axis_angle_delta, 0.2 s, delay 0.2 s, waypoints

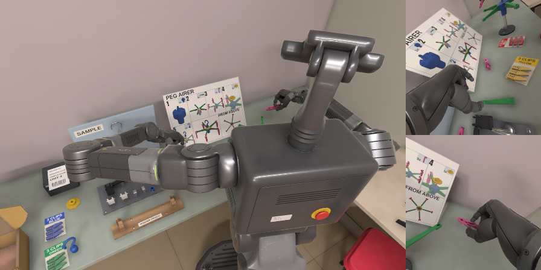R 574 -242 983, 23 27 -94, 95 12 27, 8, tips 16 30 124, 16 62 126, 7 44 67, -10 42 59, -22 41 54. L 418 275 891, -3 -15 -99, -71 69 -8, 39, tips 15 -9 124, 15 -84 126, 6 -43 74, -10 -40 66, -21 -39 60. Base. Camera -359 275 1709, 72 -11 -68, -14 -99 1

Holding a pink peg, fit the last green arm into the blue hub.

right position: -0.1 0.0 0.0; rotation: 0.67 0.72 0.19 0.6; gripper: 0.0; thumb: 0.1 0.5 -0.1; index: 0.1 -0.6 -0.1; middle: 0.0 0.0 -0.1; little: 0.0 0.0 0.0
left position: 0.1 -0.1 0.0; rotation: 0.58 -0.39 -0.71 2.5; gripper: 3.3; thumb: 0.0 -0.7 0.0; index: 0.0 0.5 0.0; middle: 0.0 0.0 -0.1; ring: 0.0 0.0 0.0; little: 0.0 0.0 0.0
base: 0.0 0.0 0.0
